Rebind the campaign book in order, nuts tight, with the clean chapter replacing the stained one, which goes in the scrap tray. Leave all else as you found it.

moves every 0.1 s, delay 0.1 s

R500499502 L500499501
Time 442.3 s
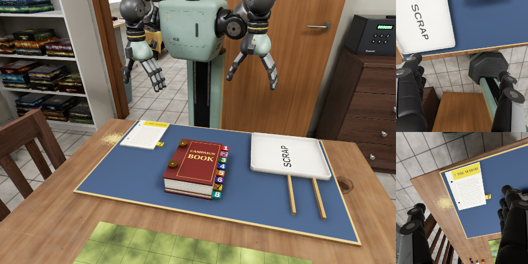C533 R455579457500600501590501457126t500425645i523574647m500574647r477574647e426493528 L548571440500600499410501543126t500576645i523426647m500426647r477426647e594484500

R500497502 L500497501
R500492501e502494498 L499491502e498493498
R499485501e501487498 L499484502e499485498
R499478502e501481499 L499478502e498479498
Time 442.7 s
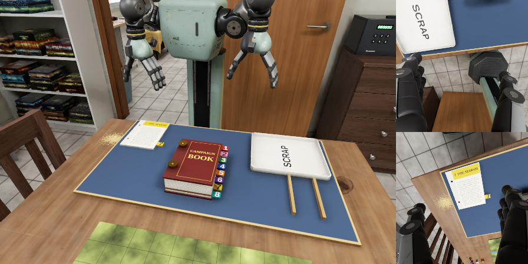C533 R455578457500600501590501457126t500425645i523574647m500574647r477574647e426492528 L548570440500600499410501543126t500576645i523426647m500426647r477426647e594482500

R500474502e503479500 L500474502e497478500
R500474502e504479500 L500474501e497478500
R499478502e502481499 L500477501e498480498
R499481501e501482498 L500480501e498481497
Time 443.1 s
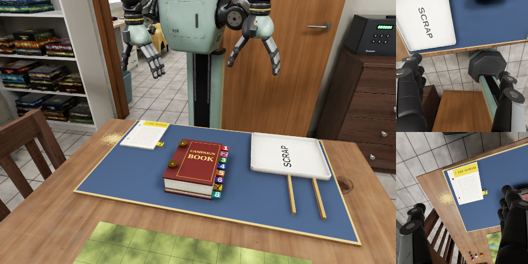C533 R455566458500600501590501457126t500425645i523574647m500574647r477574647e426482528 L548558440500600499410501543126t500576645i523426647m500426647r477426647e594473500

R499479501e502481498 L499479501e498479498
R500479501e502481498 L499479502e498479498
R500479502e501481498 L500479502e499480498
R500479502e501481499 L500478502e499480498
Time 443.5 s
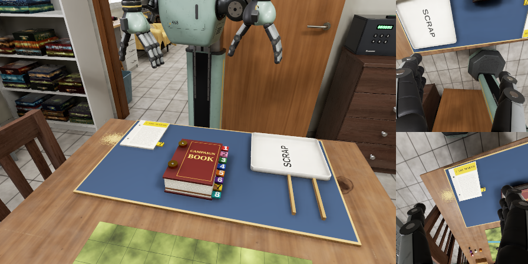C533 R455557457500600501590501457126t500425645i523574647m500574647r477574647e426473528 L548549440500600499410501543126t500576645i523426647m500426647r477426647e594464500

R499478502e502480499 L499478502e498479498
R499481502e501482498 L499480502e498480497
R499486502e500485497 L500486501e499483496
R499492501e500491497 L500492501e499490496
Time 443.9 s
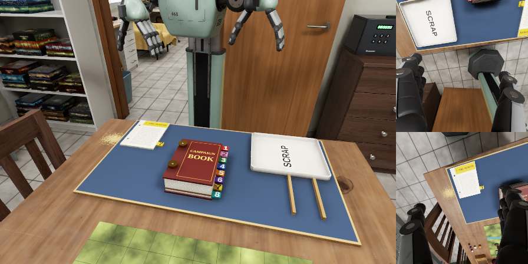C533 R455550457499600501590501457126t500425645i523574647m500574647r477574647e426464528 L548541440500600499410501543126t500576645i523426647m500426647r477426647e594455500

hold
hold
hold
R500498502 L499498502
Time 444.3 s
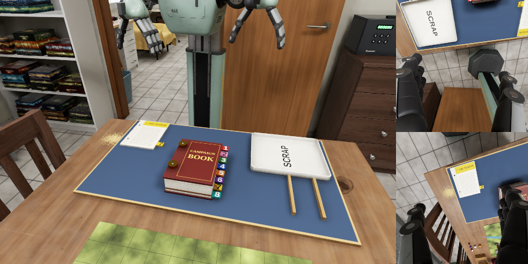C533 R455548457500600501590501457126t500425645i523574647m500574647r477574647e426462527 L548540440500600499410501543126t500576645i523426647m500426647r477426647e594452499

hold
hold
L502498501500498500500
L505499501499496501500
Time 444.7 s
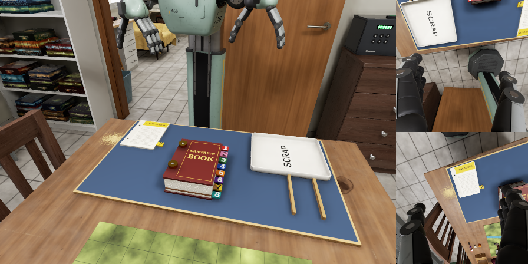C533 R455548457500600501590501457126t500425645i523574647m500574647r477574647e426462527 L548540440500600499409501542126t500576645i523426647m500426647r477426647e594452500

L508499501499493501500
L512499501499490502500e507503504
L515500501499488502500e509503506
L517501501499485503500e512506507
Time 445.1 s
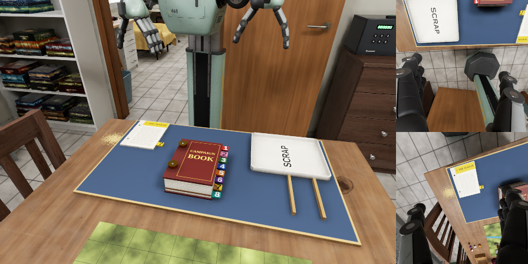C533 R455548457500600501590501457126t500425645i523574647m500574647r477574647e426462527 L553540439498600498405499531126t500576645i523426647m500426647r477426647e598453501

L519502502500483503500e515508507
L520503503500481504500e517510508
L521505503500479505500e518512509
L522509504501477505500e519514509
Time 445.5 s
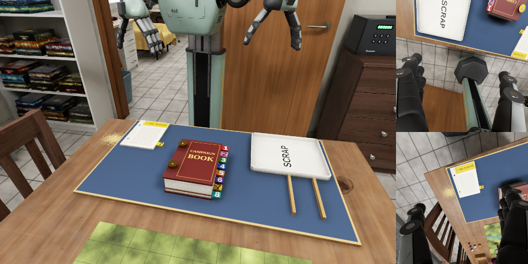C533 R455548457500600501590501457126t500425645i523574647m500574647r477574647e426462528 L562541440493600497400493504126t500576645i523426647m500426647r477426647e605457506

L521511505502476506500e520517509
L518514507503475507500e521520509
L516517508504473507500e521523508
L513520508506473508500e520526507
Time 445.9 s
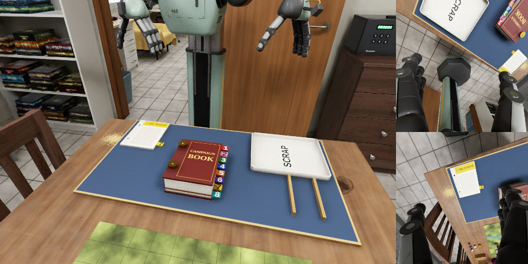C533 R455548457500600501590501457126t500425645i523574647m500574647r477574647e426462527 L571547441484599496407483466126t500576645i523426647m500426647r477426647e615465511

L508524509507473509500e519529505
L503526509508472508500e518532503
L497527509509473508500e515534500
L490530510511474509500e513536498
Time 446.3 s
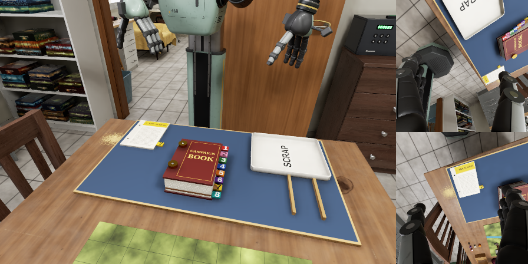C533 R455548457500600501590501457126t500425645i523574647m500574647r477574647e426462527 L574558444472596498433478429126t500576645i523426647m500426647r477426647e624478514

L484531510513475509500e510538494
L478530510514476508500e506540490
L471529510515477507500e502538487
L464527510515479506500e499537484
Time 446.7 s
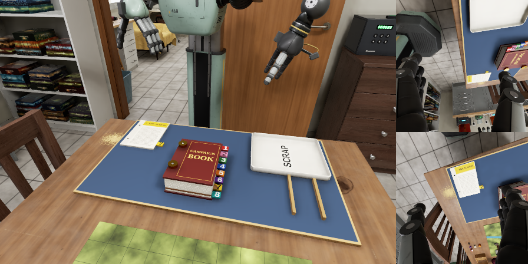C533 R455548457500600501590501457126t500425645i523574647m500574647r477574647e426462527 L566572448459591503467488406126t500576645i523426647m500426647r477426647e629494513

L460524510516480505500e495537480
L457521510516482504500e491534477
L454519511516484502500e487531474
Re503501498 L453516512516485500500e483526472
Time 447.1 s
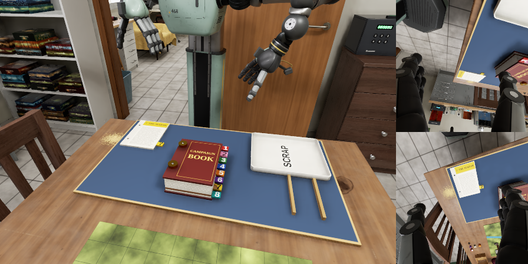C533 R455548457500600501590501457126t500425645i523574647m500574647r477574647e426462528 L548583452451586512496511401126t500576645i523426647m500426647r477426647e627509505

L453513513515486498500e481521469
L454508512514488496500e477515469
L457507513513489494500e475509470
L460505513512489493500e474504471
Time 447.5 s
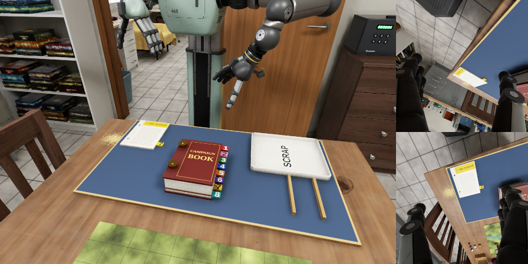C533 R455548457499600501590501457126t500425645i523574647m500574647r477574647e426462528 L527589457451584521516533407126t500576645i523426647m500426647r477426647e619518493

L464504512510489491500e472500471
L468503511508489489500e470495471
L473501510506490489500e471491474
L479500509504490488500e472487477
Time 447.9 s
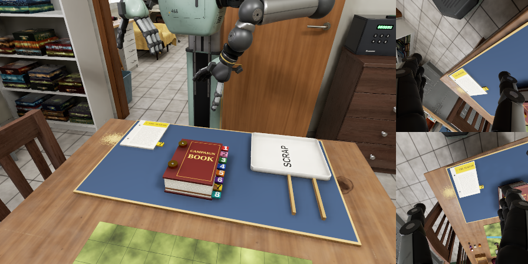C533 R455548457499600501590501457126t500425645i523574647m500574647r477574647e426462528 L512591462459587526536542417126t500576645i523426647m500426647r477426647e607518480

L483501507502489487500e472484481
L487500504501489488500e474479482
L491499502499489488500e475477485
L495498499498489488500e474478488
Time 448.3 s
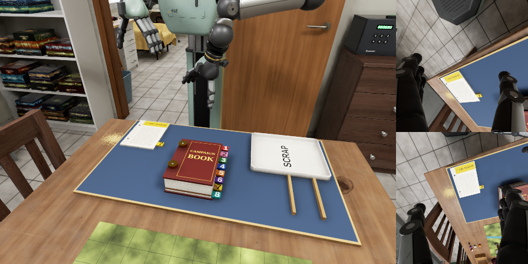C533 R455548457499600501590501457126t500425645i523574647m500574647r477574647e426461528 L505592464471593523557536426126t500576645i523426647m500426647r477426647e595510472

L498498498497489488500e476478490
L501496495496489489500e478478492
L502496494495489490500e480478494
L504497494495490491500e482479496
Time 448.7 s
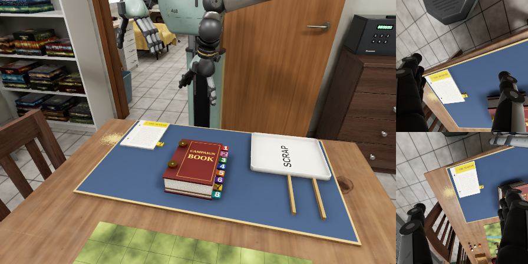C533 R455548457499600501590501457126t500425645i523574647m500574647r477574647e426461528 L505591462485598515573521435126t500576645i523426647m500426647r477426647e585500467

L505496493495491492500e485479498
L505495493495492493500e486481499
L505495494495493494500e488485499
L505495494496494495500e490487500
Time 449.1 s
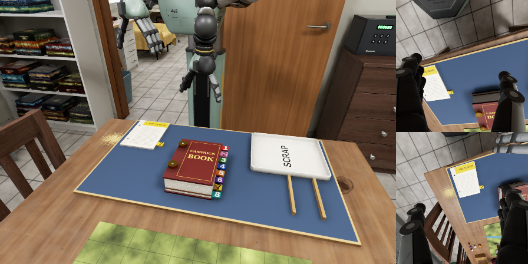C533 R455548457500600501590501457126t500425645i523574647m500574647r477574647e426462528 L507590458495600506583508445126t500576645i523426647m500426647r477426647e579491467

L504496495496495496500e491490500
L503497497497496497500e493493500
L502497498498497498500
hold
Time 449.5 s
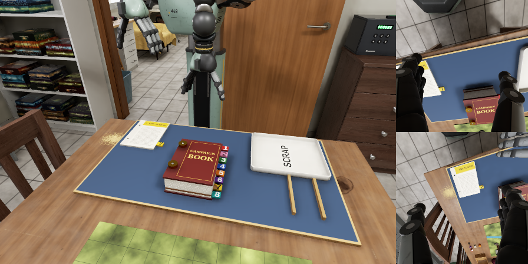C533 R455548457500600501590501457126t500425645i523574647m500574647r477574647e426462528 L509588456499600501587501451126t500576645i523426647m500426647r477426647e576487467

L500498501
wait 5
L499498502
hold
hold
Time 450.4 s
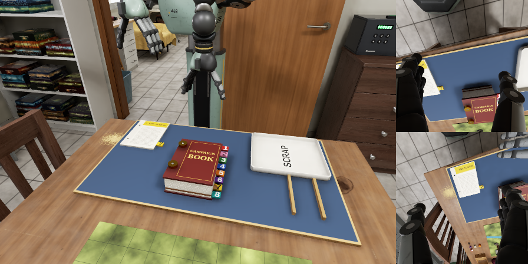C533 R455548457500600501590501457126t500425645i523574647m500574647r477574647e426462528 L509588455500600500588500452126t500576645i523426647m500426647r477426647e576486467

L500499502
Lt500503499i500497499m500497499r500497499
Lt500511494i500489495m500489495r500489495
Lt500519487i500480488m500480488r500480488
Lt500522483i500480487m500480487r500480487
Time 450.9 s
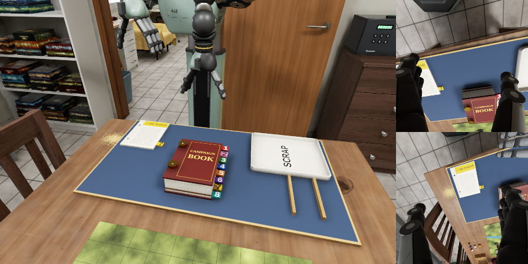C533 R455548457500600501590501457126t500425645i523574647m500574647r477574647e426462528 L510588456500600500588500452126t500581642i523419644m500419644r477419644e576486467

Lt500518485i500482487m500482487r500482487
Lt500512489i500489491m500489491r500489491
hold
hold
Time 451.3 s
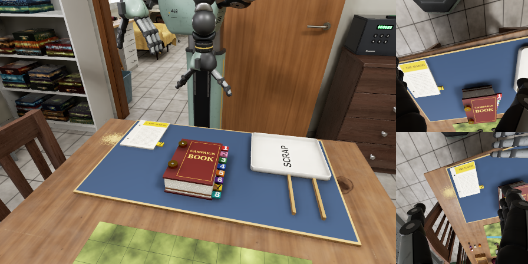C533 R455548457500600501590501457126t500425645i523574647m500574647r477574647e426462528 L509588456500600500588500452126t500600627i523399630m500399630r477399630e576486467

hold
B502502501
B507508504
B514516508
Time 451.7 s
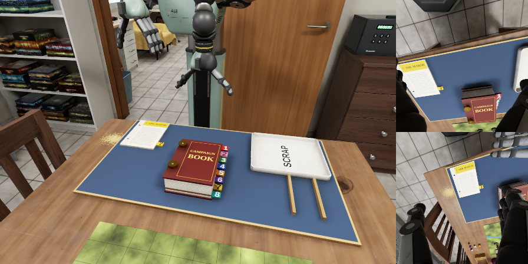C533 R455548457500600501590501457126t500425645i523574647m500574647r477574647e426462527 L510588455500600500588500452126t500602625i523400630m500400630r477400630e576486467

B521524511
B527530515
B531536518
B535541520
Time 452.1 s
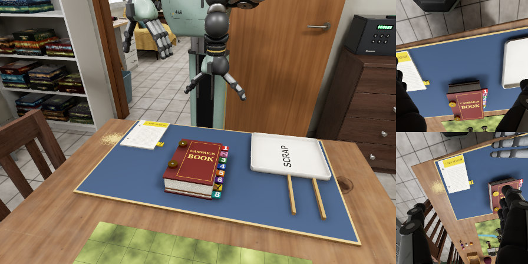C533 R466548441500600501592501461126t500425645i523574647m500574647r477574647e433462513 L521588441500600500590500455126t500602625i523400630m500400630r477400630e585486457

B538545522
B541548524
B543550524
B544551524
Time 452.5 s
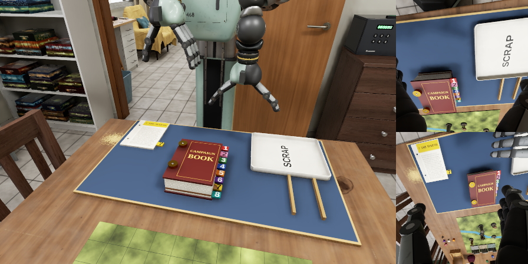C533 R488548414500600501595501468126t500425645i523574647m500574647r477574647e449462485 L543588419500600500592500462126t500602625i523400630m500400630r477400630e604486440

B543551525
B542549525
B540547523
B537544521
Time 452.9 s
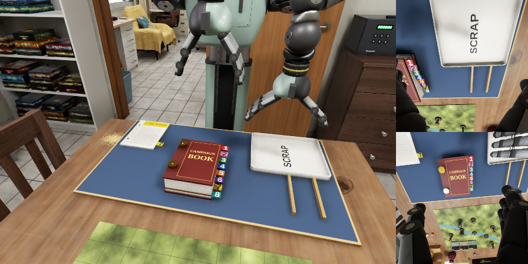C533 R514548387499600501597501475126t500425645i523574647m500574647r477574647e470462454 L568588395500600501595500469126t500602625i523400630m500400630r477400630e628486421

B534539519
B529532516
B524527514
B517520510
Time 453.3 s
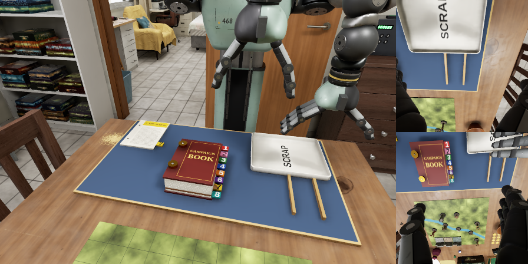C533 R532548370499600501598501480126t500425645i523574647m500574647r477574647e487462432 L586588381500600500596501474126t500602625i523400630m500400630r477400630e647486408

B511513506
hold
hold
hold
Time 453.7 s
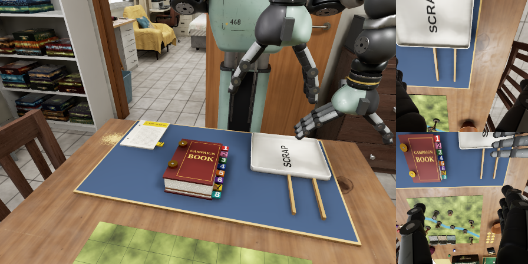C533 R540548363499600501598501482126t500425645i523574647m500574647r477574647e493461424 L593588375500600500597501476126t500602625i523400630m500400630r477400630e654486403

hold
hold
hold
hold
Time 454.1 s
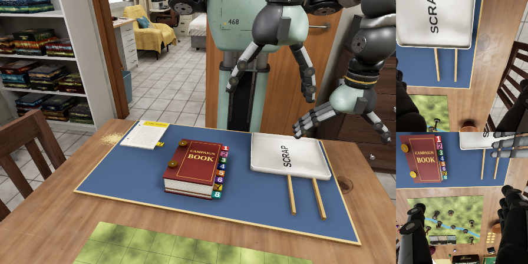C533 R539548363499600501598501482126t500425645i523574647m500574647r477574647e494462424 L593588376500600500597500476126t500602625i523400630m500400630r477400630e654486403

hold
hold
R496502504500496500500t500503500i500497500m500497500r500497500 Lt500497503i500504502m500504502r500504502
R494506506500492500500t500506500i500494500m500494500r500494500 Lt500493506i500508504m500508504r500508504
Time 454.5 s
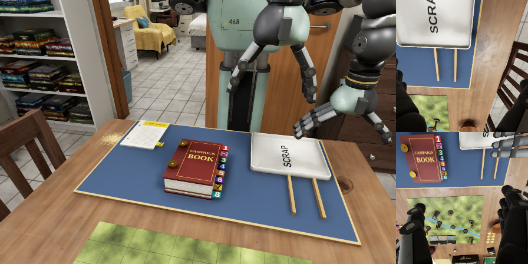C533 R539548363499600501598501482126t500425645i523574647m500574647r477574647e494462424 L593588376500600500597500476126t500602625i523400630m500400630r477400630e654486403

R490511510500486499500t500509500i500491500m500491500r500491500 Lt500490509i500510506m500510506r500510506
R486515513500479499500t500510500i500490500m500490500r500490500 L499500501t500489510i500510507m500510507r500510507
R481519517500472499500t500510500i500490500m500490500r500490500 L493501502t500489509i500505504m500505504r500505504
R476524521500466499500t500508499i500490499m500490499r500490499 L485502503t500494505i500505504m500505504r500505504
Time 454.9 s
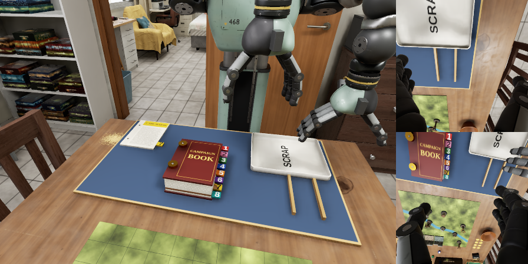C533 R536553367500600501600500503112t500434646i523564647m500564647r477564647e487461424 L593588375500600500597500476126t500595632i523410636m500410636r477410636e654486403

R472529524500460499500t500506499i500489499m500489499r500489499e473499506 L474504504t500494504i500505503m500505503r500505503
R470532526501455499500t500506500i500489500m500489500r500489500e475498507 L464506505t500495503i500503502m500503502r500503502
R469533527501454498500t500507500i500489500m500489500r500489500e474502505 L455508505t500485507i500507503m500507503r500507503
R469533527500454498500t500508499i500489500m500489500r500489500e468512501 L448510506t500497502i500501501m500501501r500501501
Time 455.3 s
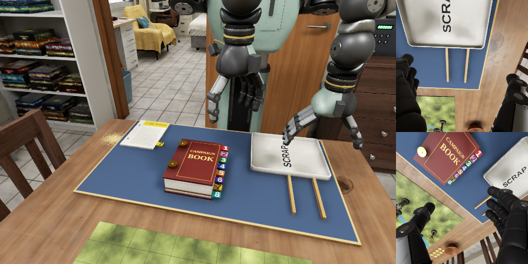C533 R523567378501600502575498566089t500443645i523549646m500549646r477549646e475461427 L580591377500600500597500476126t500586639i523416641m500416641r477416641e645487398

R468534528501453499500t500509500i500489500m500489500r500489500e465523498 L445511507500499500500t500491504i500505502m500505502r500505502
R469534527501453500500t500509500i500495500m500495500r500495500e468526497 L445510507t500504498i500498500m500498500r500498500
R470534527501453501500t500510500i500495500m500495500r500495500e470527497 L446510507t500504498
R471532527501454501500t500510500e470530498 L447510507499500500500i500498499m500498499r500498499
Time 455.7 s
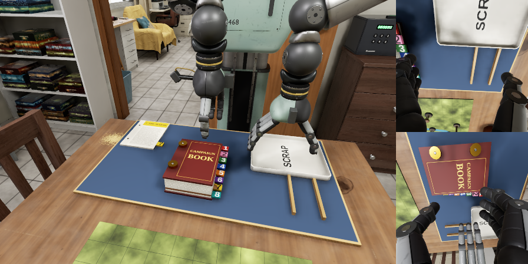C533 R509582390500600504514496599069t500452645i523539646m500539646r477539646e460468428 L556596379500600501597500477126t500580642i523418642m500418642r477418642e623490391

R473530525502458500500t500499500i500499500m500499500r500499500e473530500 L454509506
R476527523502462500500t500509499i500493499m500493499r500493499e478525502 L460507505
R481521519501469501500t500501500i500499500m500499500r500499500e484519502 L472505503
R486517515500475501500t500505499e485519502 L483503503
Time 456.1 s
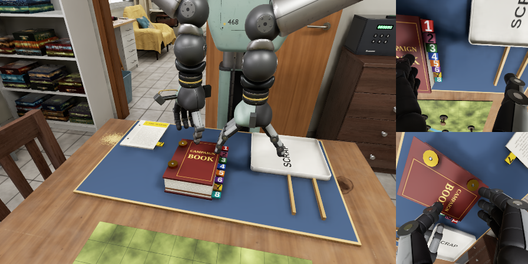C533 R497595400497600506455493589057t500459645i523534646m500534646r477534646e448480428 L536600381501600500597499477126t500584640i523417641m500417641r477417641e603494389

R491511510500483501500t500502500e490514501 L494501502
R494507506500489500500 L500500501
R498503503
Rt500501500
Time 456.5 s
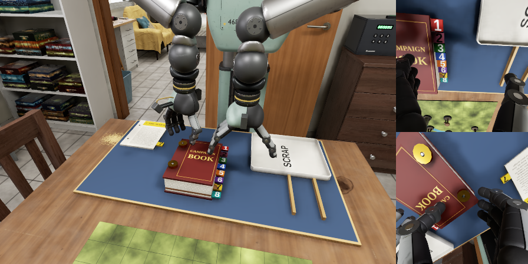C533 R493600404496600505435493576056t500461645i523535646m500535646r477535646e443485430 L533600382500600500597500477126t500584640i523417641m500417641r477417641e598495389

hold
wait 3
R501498501 L502499501
hold
hold
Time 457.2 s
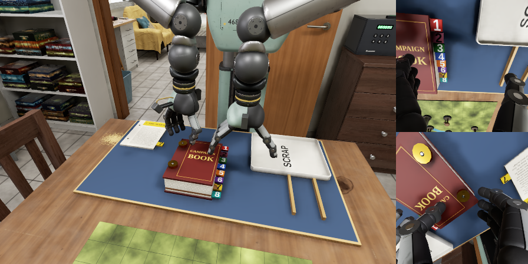C533 R493600404496600505435493576056t500462645i523535646m500535646r477535646e443485430 L533600382500600500597500477126t500584640i523417641m500417641r477417641e599495389

R501499501
hold
Rt500502500i500498500m500498500r500498500 L501500500
R499503502501499501500t500505500i500495500m500495500r500495500 L498504497
R498507503 L496509495
R498510502t500505500i500495500m500495500r500495500 L496517496
R499511502t500505500i500496500m500496500r500496500e497514497 L499523499
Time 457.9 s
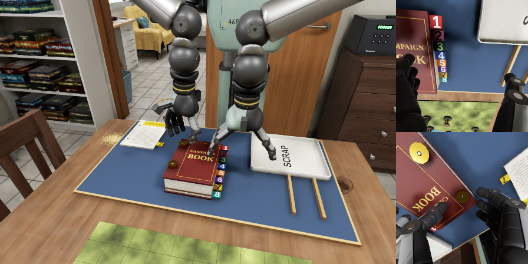C533 R493601404495600506435492576051t500464645i523533646m500533646r477533646e443486429 L533602381500600500597500477126t500584640i523417641m500417641r477417641e597496389

R500511502i500498500m500498500r500498500e497516497 L502521500
R500510501t500516496i500492498m500492498r500492498e499514497 L505516499
R500508500t500502500i500499500m500499500r500499500e498512498 L506513500
R501507500e499509498 L507514500
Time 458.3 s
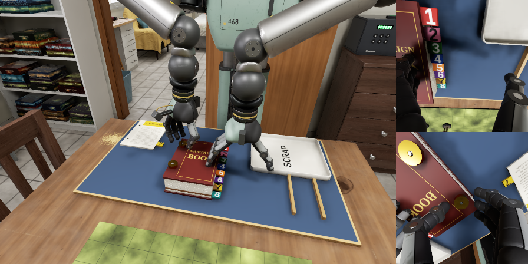C533 R492606404495600506435492575038t500472644i523527646m500527646r477527646e442492428 L532610379499600500597501476126t500584640i523416640m500416640r477416640e597501388

R500504500e502504498 L506513500i500503502m500503502r500503502
Rt500496501 Li500506504m500505504r500505504
Rt500495501 L503509501m500507505r500507505
Rt500494501 Li500509505m500509505r500509505
